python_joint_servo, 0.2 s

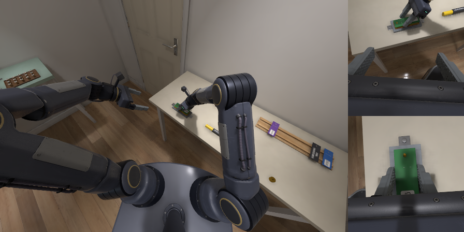R joints -34 58 -26 89 59 27 91, 570 42 35, 30 46 -84, 84 -55 0, 39. L joints 14 1 -8 116 37 52 78, 420 237 233, 43 -61 -67, -81 -58 1, 110. Torso joints 532. Base. Camera 43 12 684, 56 8 -83, 15 -99 0
right.servo_j([-0.585, 1.014, -0.454, 1.556, 1.025, 0.468, 1.597])
right.gripper.move(0.039)
left.servo_j([0.252, 0.013, -0.139, 2.017, 0.651, 0.916, 1.367])
left.gripper.move(0.110)
torso.move(0.532)
base.move(0.000, 0.000, 0.000)

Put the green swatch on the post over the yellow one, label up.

right.servo_j([-0.549, 1.008, -0.408, 1.572, 1.057, 0.430, 1.535])
right.gripper.move(0.054)
